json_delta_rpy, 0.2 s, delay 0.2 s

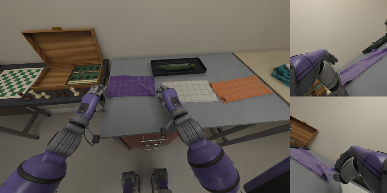R 451 -104 862, 68 20 -70, 71 7 70, 16, tips 15 32 125, 24 63 126, 6 62 125, -10 40 66. L 451 173 861, 68 -18 -71, -69 17 -71, 96, tips 15 12 123, 21 -106 124, 4 -106 125, -13 -106 122. Base. Head -5 55. Camera 171 -6 1260, 57 -5 -82, -9 -100 0

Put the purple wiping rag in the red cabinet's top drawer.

{"right": {"grip": 0.16}, "left": {"position": {"x": 10.5, "y": -9.4, "z": 12.9}, "rotation": {"roll": 2.7, "pitch": 2.0, "yaw": -5.6}, "grip": 0.72, "thumb": {"thumb_x": 0.0, "thumb_y": -8.1, "thumb_z": 0.1}, "index": {"index_x": -0.1, "index_y": 8.8, "index_z": 0.2}, "middle": {"middle_x": 0.0, "middle_y": 7.5, "middle_z": 0.0}, "ring": {"ring_x": 0.1, "ring_y": 8.0, "ring_z": -0.1}}}
